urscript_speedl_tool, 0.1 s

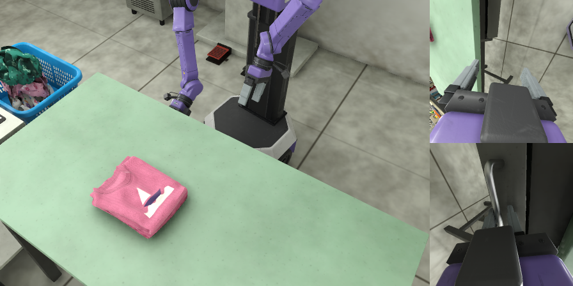R -192 1181 1072, -45 48 -75, -25 -88 -41, 27. L 119 974 1035, -30 87 -39, 52 50 69, 94. Base. Camera 1835, 0 76 65, 100 0 0

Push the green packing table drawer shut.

speedl(in_tool([0.000, 0.000, 0.000, 0.00, 0.00, 0.00]), a=5) # right
rq_move(196) # right
speedl(in_tool([0.000, 0.000, 0.000, 0.00, 0.00, 0.00]), a=5) # left
rq_move(0) # left
set_base([0.000, 0.000, 0.00])
